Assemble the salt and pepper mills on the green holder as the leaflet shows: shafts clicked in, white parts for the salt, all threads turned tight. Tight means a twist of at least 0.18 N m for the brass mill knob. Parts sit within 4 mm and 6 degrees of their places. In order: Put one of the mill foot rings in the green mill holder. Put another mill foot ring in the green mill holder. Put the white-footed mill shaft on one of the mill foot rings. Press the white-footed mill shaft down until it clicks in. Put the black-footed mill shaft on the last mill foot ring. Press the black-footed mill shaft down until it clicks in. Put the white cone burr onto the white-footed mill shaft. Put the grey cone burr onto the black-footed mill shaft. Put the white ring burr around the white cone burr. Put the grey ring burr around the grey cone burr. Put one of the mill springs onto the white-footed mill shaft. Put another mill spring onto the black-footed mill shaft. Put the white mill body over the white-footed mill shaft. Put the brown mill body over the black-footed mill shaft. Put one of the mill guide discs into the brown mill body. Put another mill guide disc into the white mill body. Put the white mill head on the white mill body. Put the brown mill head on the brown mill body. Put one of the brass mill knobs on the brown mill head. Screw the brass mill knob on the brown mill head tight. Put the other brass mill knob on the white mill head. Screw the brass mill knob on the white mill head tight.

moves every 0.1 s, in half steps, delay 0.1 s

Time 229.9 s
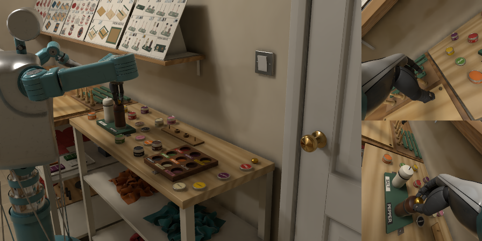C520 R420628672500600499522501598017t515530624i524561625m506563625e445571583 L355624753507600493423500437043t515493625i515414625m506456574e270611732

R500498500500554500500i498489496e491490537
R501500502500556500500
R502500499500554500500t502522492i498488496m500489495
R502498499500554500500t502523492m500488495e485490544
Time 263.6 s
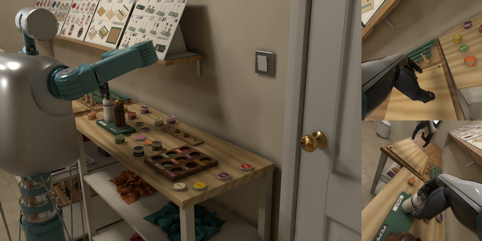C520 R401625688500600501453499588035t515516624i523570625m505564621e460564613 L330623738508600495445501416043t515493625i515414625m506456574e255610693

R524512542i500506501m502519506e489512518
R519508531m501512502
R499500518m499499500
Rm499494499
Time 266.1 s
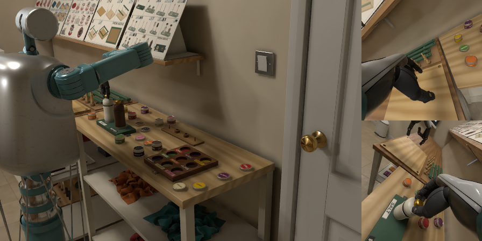C520 R402627698500600500457500590017t515524624i524555625m507557626e455566619 L330623739508600495445500416043t515493625i515414625m506456574e255610693

R500500500500556500500t501516496
R500500500500558500500t502517496m499490495e475474517
R500500500500558500500t502520494i498491496m499489494
R499500498500558500500t503522494i498490496m499488494
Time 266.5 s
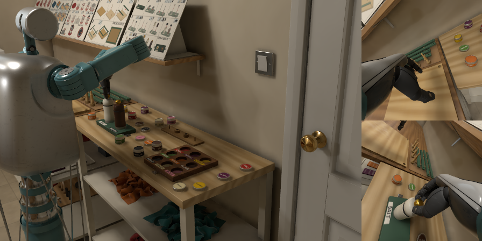C520 R402628698500600500495500600017t514524624i524555625m506557626e452560621 L330623739508600495445500416043t515493625i515414625m506456574e255610693

R499500498500556500500t503523493i498489495m499487493
R497498500500556500500e459484526
R496498498500556500500i497490496
R496498498497556500500
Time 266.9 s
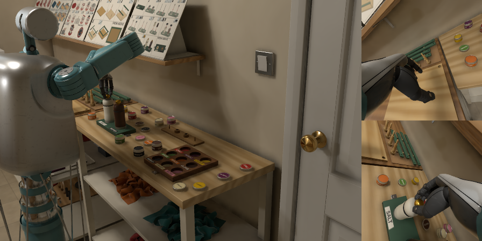C520 R402628698500600501535499594015t515525624i525553625m506558626e445558626 L330623739508600495445500416043t515493625i515414625m506456574e255610693

R496498498498558501500e463514531
R496500498500558500500e470530530
R493498498500556500500e471544532
R493498498498556501500e471556532
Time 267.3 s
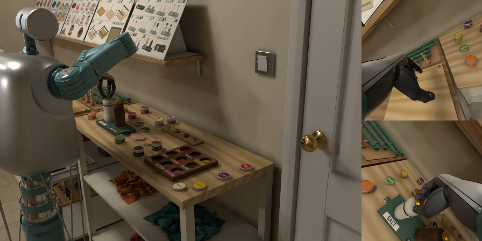C520 R403628698500600501570499571015t514526624i524554625m506559626e438560632 L330624739508600495445500416043t515493625i515414625m506456574e255611693

R492500499498556501500e467556530
R492500499498556501500t504520494m499484492e463550528
R492500499498552501500
R490500497500534503500
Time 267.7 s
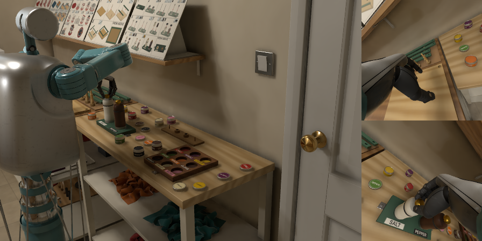C520 R403628698501600500593499537015t514527624i524554625m506560626e431571638 L330623739508600495445500416043t515493625i515414625m506456574e255610693

hold
hold
hold
R490498500t503515496i498492497m500487494
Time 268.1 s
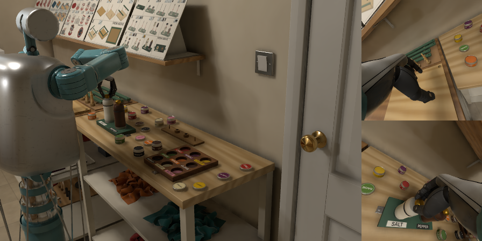C520 R403628698501600501597499523015t514527624i524554625m506560626e428573640 L330623739508600495445500416043t515493625i515414625m506456574e255611693

Rt501505499i499497499m500495498
Rt500499500i500501500m500501500
R490498500t500499500i500501500m499501500
R490498500t500498500i500501500m500501500
R493498500498494501500t500497500i499501499m500500499
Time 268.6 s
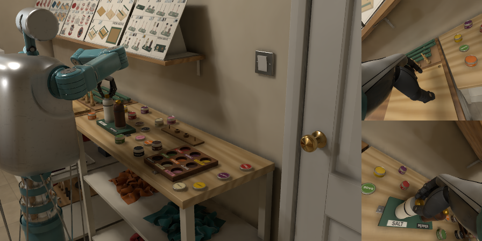C520 R403627698501600501597499523020t514526624i525557626m506564627e428573640 L330623739508600495445500416043t515493625i515414625m506456574e255611693

R493500500498466501500t500494500i500506499m500504498
R494500499498434501500t500493501i500516499m500508498
R499500498498420501500t501496500i499515499m500508497e565502466
R502500499498418501500t501500500i499508500m500505498
